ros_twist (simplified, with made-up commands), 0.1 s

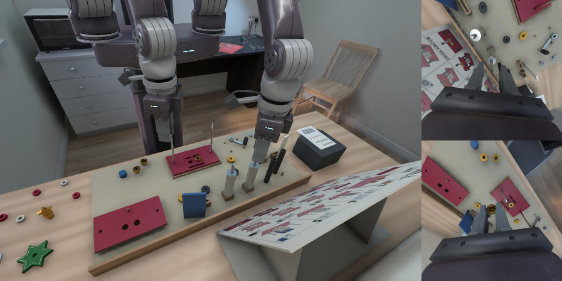R 419 -98 178, 1 -1 -100, -83 55 -1, 20. L 561 97 166, -1 0 -100, -75 66 1, 35. Base. Camera 815 -183 497, -67 37 -65, 44 90 5

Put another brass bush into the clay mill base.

right_twist: {linear: {x: -0.045, y: 0.184, z: -0.029}, angular: {x: 0.00, y: 0.00, z: 1.02}}
right_gripper: {position: 0.000}
left_twist: {linear: {x: 0.001, y: -0.002, z: -0.051}, angular: {x: 0.00, y: 0.00, z: 0.00}}
left_gripper: {position: 0.035}
cmd_vel: {linear: {x: 0.000, y: 0.000}, angular: {z: 0.00}}
